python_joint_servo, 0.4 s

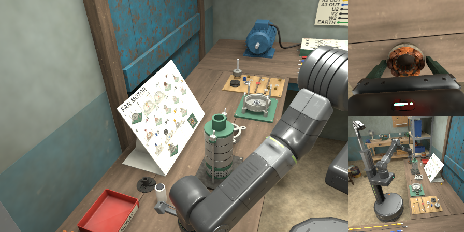R joints -75 65 53 0 62 53, 294 624 37, 0 0 -100, 38 -93 1, 110. Torso joints 470. Base. Camera 17 883 726, 63 -54 -56, -69 -72 -9
arm.servo_j([-1.311, 1.134, 0.934, -0.003, 1.075, 0.926])
arm.gripper.move(0.110)
torso.move(0.470)
base.move(0.000, 0.000, 0.000)

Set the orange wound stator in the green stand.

arm.servo_j([-1.310, 1.133, 0.936, -0.002, 1.071, 0.925])
arm.gripper.move(0.070)
